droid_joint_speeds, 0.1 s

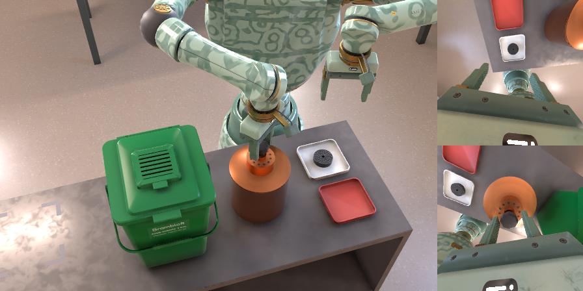R joints 112 9 -100 70 -107 106 148, 542 -27 232, -1 1 -100, 85 -53 -2, 47. L joints 128 45 -105 122 143 -102 105, 392 173 263, 0 -1 -100, -1 -100 1, 88. Torso joints 317. Base. Camera 1278 -60 1131, -63 -6 -77, -6 100 -2

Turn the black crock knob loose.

[-0.01, 0.02, 0.00, 0.03, 0.00, -0.01, 0.02, 0.57, 0.00, 0.00, 0.00, 0.00, 0.00, 0.00, 0.00, 0.20, 0.000, 0.000, 0.000, 0.00]
